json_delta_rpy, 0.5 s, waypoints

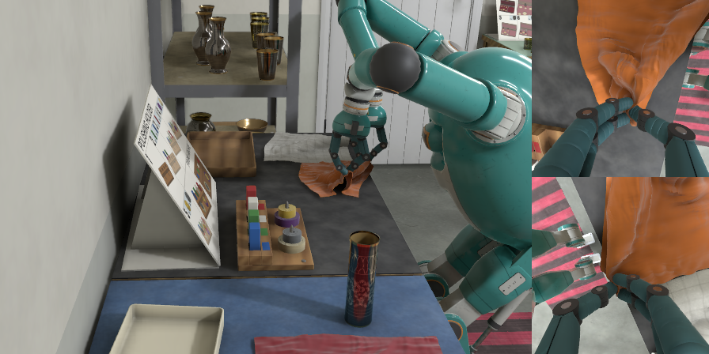R 321 -50 35, 2 0 -100, 98 -22 2, 0, tips 0 -12 143, 12 -2 145, -12 3 144. L 398 126 66, 15 2 -99, -98 -9 -16, 0, tips 0 19 143, 12 8 142, -12 8 143. Base. Camera 525 1621 661, 4 -92 -38, -100 -4 1

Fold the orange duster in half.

{"right": {"position": {"x": -14.1, "y": -4.2, "z": 0.8}, "rotation": {"roll": -0.2, "pitch": 0.3, "yaw": -0.1}, "thumb": {"thumb_x": 0.0, "thumb_y": 17.4, "thumb_z": -8.9}, "index": {"index_x": 0.0, "index_y": -16.9, "index_z": -9.4}, "middle": {"middle_x": 0.0, "middle_y": -13.1, "middle_z": -6.0}}, "left": {"position": {"x": -7.1, "y": -5.1, "z": -0.4}, "rotation": {"roll": -0.1, "pitch": 0.0, "yaw": 0.0}, "thumb": {"thumb_x": 0.0, "thumb_y": -22.7, "thumb_z": -11.3}, "index": {"index_x": 0.0, "index_y": 15.1, "index_z": -10.3}, "middle": {"middle_x": 0.0, "middle_y": 15.5, "middle_z": -10.4}}, "base": {"forward": 0.1, "left": 0.0, "turn_left": 0.0}}
